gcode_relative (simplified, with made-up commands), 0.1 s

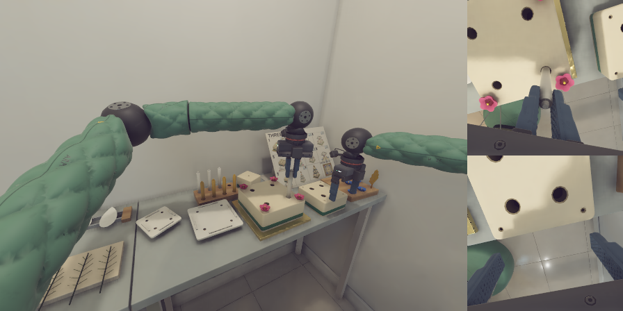R 752 -368 100, 0 0 -100, 48 -88 0, 108. L 733 -160 186, 0 0 -100, -2 -100 0, 15. Base. Head 4 20. Camera 155 3 467, 93 7 -35, 8 -100 0

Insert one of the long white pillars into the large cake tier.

T2 G91 G1 X0.2 Y0.4 Z-12.6 A0.0 B0.0 C0.0 S10.5
